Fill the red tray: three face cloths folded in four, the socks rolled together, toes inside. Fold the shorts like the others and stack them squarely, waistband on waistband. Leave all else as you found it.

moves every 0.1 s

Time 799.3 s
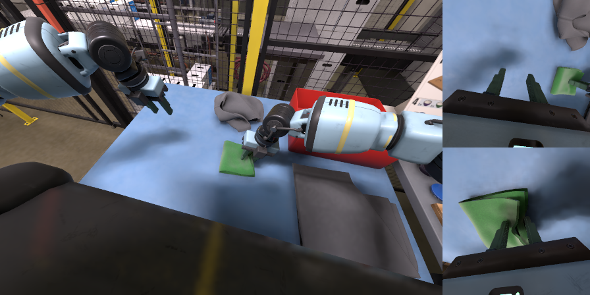C555 R528620328476597504596524486028e600542282 L453582352514597522597492476045e380535299 E514554

R497501500500500501490
R497501500500500501492
R496501500
R496502500500500500490
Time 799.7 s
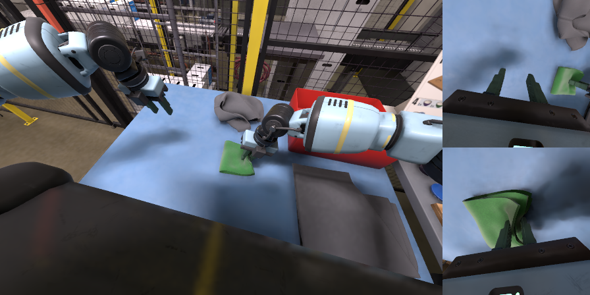C555 R527620328475597504596526487016e599542282 L453582352514597522597492476045e380535299 E514554

hold
R499502500499500500504
R500503500499500500493
hold
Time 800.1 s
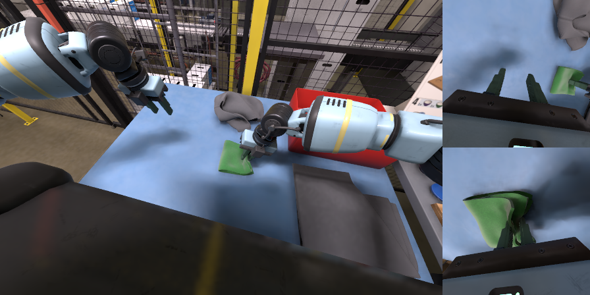C555 R526620328474597504596526487015e599542282 L453582352514597522597492476045e380535299 E514554

R500502499
hold
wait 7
R499494499500500498500
R498485500499500496500e493484504
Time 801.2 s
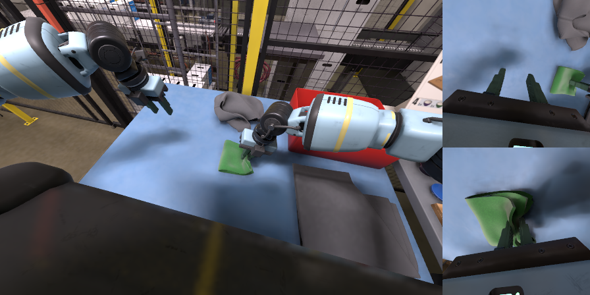C555 R526618328476597504596524487014e599541283 L453582352514597522597492476045e380535299 E514554

R497480501499500495500
R496478501499500495500
R493479500499501496500
R492481500499503497500
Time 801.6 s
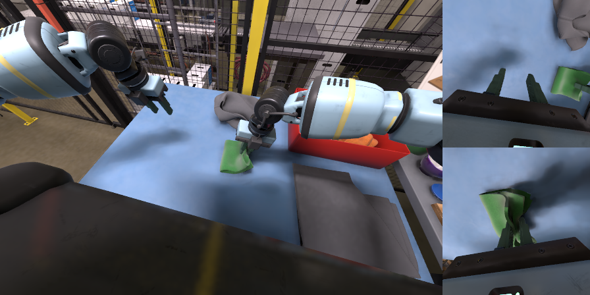C555 R524609329483598502597518485013e594534284 L453582352514597522597492476045e380535299 E514554

R491481500499503497500
R490481501499503497500
R490481501499503497500
R491481500499503497500
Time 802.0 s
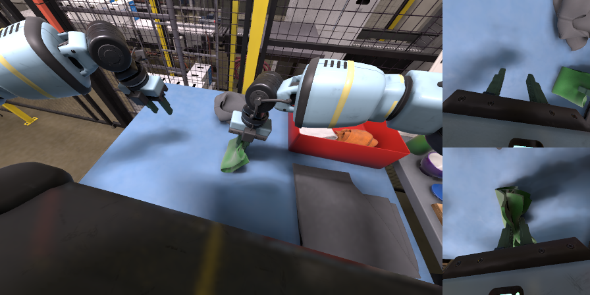C555 R519600329487599502597513480013e590529286 L453582352514597522597492476045e380535299 E514554

R493480500500505497500
R495480500501507497500
R496480499501508498500
R496480499501508498500
